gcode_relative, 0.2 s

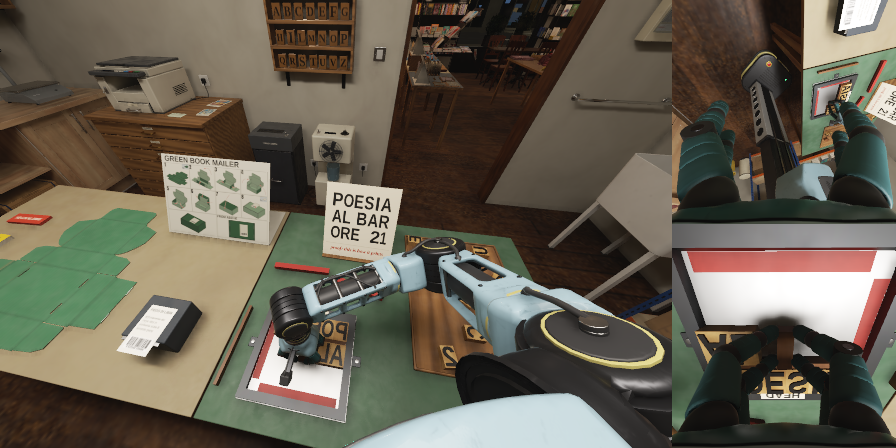R 319 -35 42, 0 0 -100, 56 83 0, 13, tips 19 -12 131, 19 17 131, -19 15 131, -19 -14 131. L 245 433 349, 0 -39 -92, 72 -64 27, 112, tips 19 66 131, 19 -66 131, -19 -66 131, -19 66 131. Base. Camera 126 -33 654, 65 -30 -70, -42 -91 0

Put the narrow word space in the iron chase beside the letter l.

T1 G91 G1 X2.0 Y-2.3 Z-8.1 A0.0 B0.0 C0.0 S0.0
